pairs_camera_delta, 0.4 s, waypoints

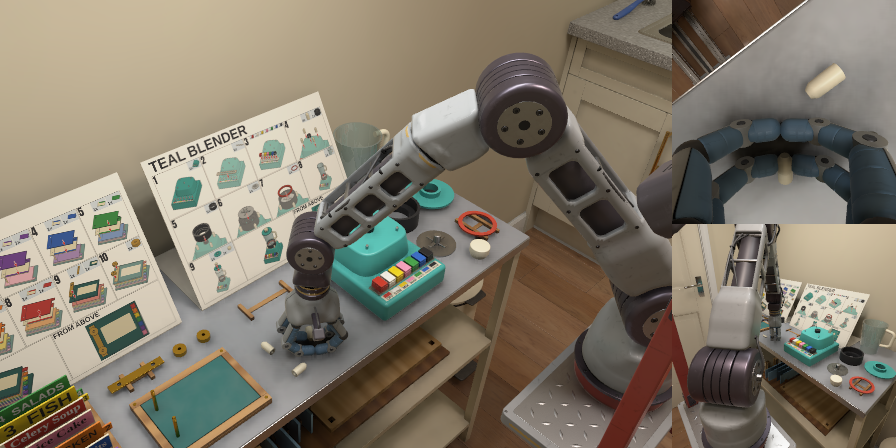R -44 224 1188, -3 77 63, -98 10 -16, 0, tips 19 -10 128, 18 5 127, -18 13 130, -18 -12 130. Base. Camera 924, 2 -77 -63

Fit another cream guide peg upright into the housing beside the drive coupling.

position x=+1 y=-5 z=-3 rotation rx=+0.0 ry=-0.1 rz=+0.0 grip=+5 thumb thumb_x=+0 thumb_y=-1 thumb_z=+3 index index_x=+0 index_y=+6 index_z=+4 middle middle_x=+0 middle_y=-3 middle_z=+1 ring ring_x=+0 ring_y=+1 ring_z=+1 | base forward=+0 left=+0 turn_left=+0.0
